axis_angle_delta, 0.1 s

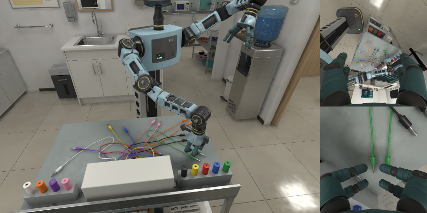R 617 -198 54, 0 0 -100, -26 97 0, 20, tips 19 -18 110, 19 18 109, -19 18 109, -19 -18 109. L 452 228 466, -1 -41 -91, 100 -3 0, 112, tips 19 66 131, 19 -66 131, -19 -66 131, -19 66 131. Base. Camera 991 -684 734, -66 49 -57, 60 80 -1

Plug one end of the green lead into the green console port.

right position: -0.8 -0.3 -1.1; gripper: 2.6; thumb: 0.0 -0.3 0.0; index: 0.0 0.3 0.0; middle: 0.0 0.3 0.0; ring: 0.0 -0.3 0.0
left position: 0.0 0.0 0.0
